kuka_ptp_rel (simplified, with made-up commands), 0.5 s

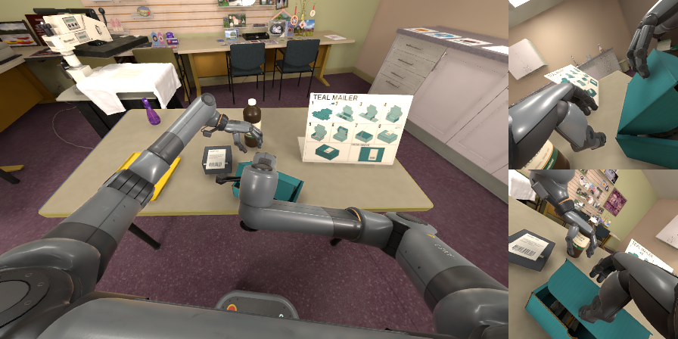R joints 45 29 -68 125 -1 -104 91, 488 28 874, 27 4 -96, 95 -16 26, 59, tips 17 9 124, 27 84 125, 6 84 125, -16 84 121. L joints 50 32 -26 67 102 -75 -53, 651 70 848, -10 -41 -91, -22 90 -38, 46, tips 17 -16 123, 26 -78 125, 6 -78 124, -15 -78 121. Torso joints 556. Base. Head 6 49. Camera 128 8 1308, 66 6 -75, 10 -100 0

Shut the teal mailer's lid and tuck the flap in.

R: PTP_REL {A1 -0.01, A2 0.01, A3 0.01, A4 -0.04, A5 0.01, A6 0.05, A7 -0.01}
R: GRIP(57.4)
L: PTP_REL {A1 5.09, A2 -12.72, A3 -2.68, A4 -14.26, A5 -0.53, A6 -3.48, A7 -21.69}
L: GRIP(45.3)
